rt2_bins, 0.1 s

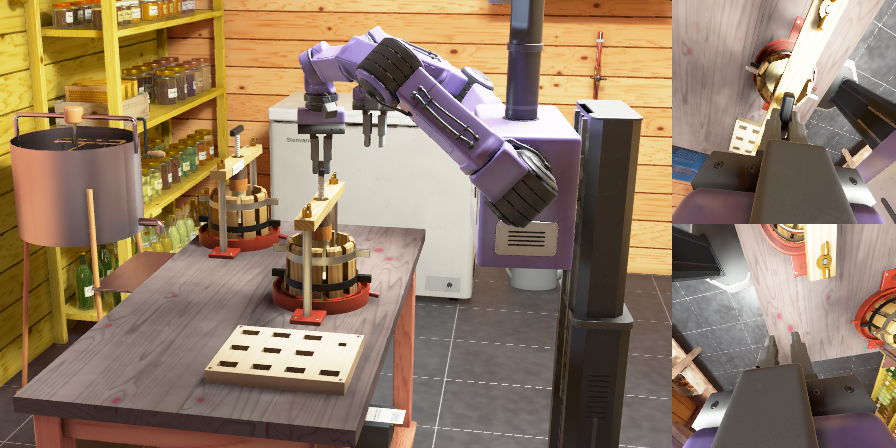R 342 -304 301, 0 0 -100, 99 -11 0, 21. L 440 -93 286, 0 0 -100, -99 -13 0, 14. Base. Camera 230 1738 712, 9 -95 -28, -100 -10 0

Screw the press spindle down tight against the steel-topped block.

0 128 128 128 128 128 128 197 128 128 128 128 128 102 255 128 128 128
